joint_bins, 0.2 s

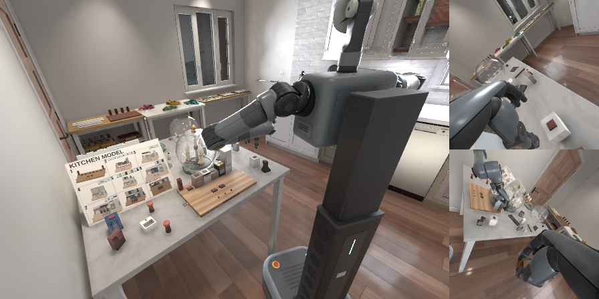R joints 28 84 -18 119 107 -66 -28, 511 -251 1205, 1 0 -100, 42 91 0, 1, tips 17 34 124, 25 59 125, 6 45 64, -14 43 56. L joints 17 63 -56 135 9 -83 88, 450 184 1026, 0 1 -100, -96 -27 0, 69, tips 17 -4 124, 27 -89 125, 6 -89 124, -13 -40 66. Torso joints 828. Base. Camera -527 587 1524, 87 -20 -45, -25 -97 -5

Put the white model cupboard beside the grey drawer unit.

128 128 128 128 128 128 128 0 128 128 128 128 128 128 128 128 128 128 128 128 123 120 118 114 112 138 133 184 128 128 128 128 128 128 128 128 128 128 128 128 128 128 128 128
